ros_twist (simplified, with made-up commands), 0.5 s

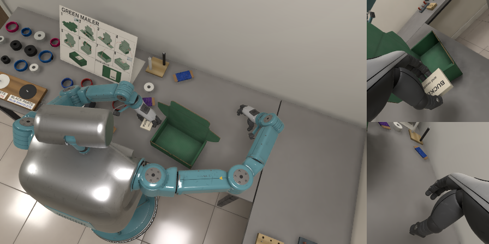R 518 -513 135, 0 0 -100, 71 71 0, 72, tips 15 3 125, 21 90 126, 4 91 125. L 355 -93 122, -1 1 -100, 6 100 1, 45, tips 16 -16 124, 21 -76 125, 4 -76 125. Base. Camera -71 -348 1381, 36 8 -93, 34 -94 5

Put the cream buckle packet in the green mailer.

right_twist: {linear: {x: 0.000, y: 0.000, z: 0.000}, angular: {x: 0.00, y: 0.00, z: 0.00}}
right_gripper: {position: 0.072}
right_thumb: {thumb_x: 0.000, thumb_y: 0.000, thumb_z: 0.000}
right_index: {index_x: 0.000, index_y: 0.000, index_z: 0.000}
right_middle: {middle_x: 0.000, middle_y: 0.000, middle_z: 0.000}
left_twist: {linear: {x: -0.029, y: -0.226, z: -0.001}, angular: {x: -0.01, y: -0.01, z: -0.06}}
left_gripper: {position: 0.030}
left_thumb: {thumb_x: 0.000, thumb_y: 0.000, thumb_z: 0.000}
left_index: {index_x: 0.000, index_y: 0.000, index_z: 0.000}
left_middle: {middle_x: 0.000, middle_y: 0.000, middle_z: 0.000}
cmd_vel: {linear: {x: 0.000, y: 0.000}, angular: {z: 0.000}}
